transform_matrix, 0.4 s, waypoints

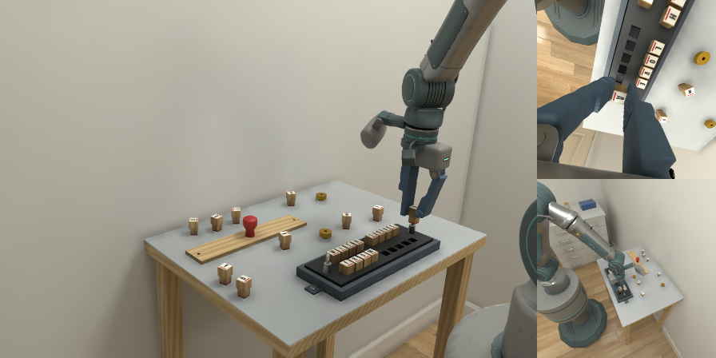R 388 -268 91, 3 0 -100, 100 -9 3, 19. Camera -35 643 494, 63 -70 -34, -74 -67 2
matrix: 0.087 0.996 0.027 0.388 0.996 -0.087 -0.002 -0.268 0.000 0.028 -1.000 0.091; gripper: 0.019

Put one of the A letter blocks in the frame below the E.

matrix: 0.117 0.993 0.026 0.385 0.993 -0.117 -0.001 -0.266 0.002 0.026 -1.000 0.061; gripper: 0.000
